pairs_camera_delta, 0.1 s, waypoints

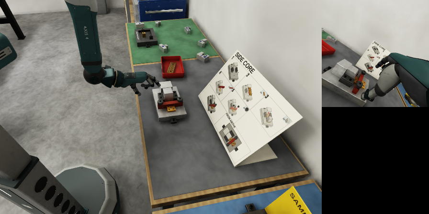R -54 -79 835, 44 47 77, 88 -38 -27, 57, tips 15 -3 124, 15 96 125, 6 44 74. Base. Camera 710, 0 -69 -72

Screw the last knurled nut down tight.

position x=-12 y=-2 z=-5 rotation rx=-3.8 ry=+2.7 rz=-6.2 grip=+1 thumb thumb_x=+0 thumb_y=+0 thumb_z=+0 index index_x=+0 index_y=+0 index_z=+0 middle middle_x=+0 middle_y=+0 middle_z=+0 | base forward=+0 left=+0 turn_left=+0.0
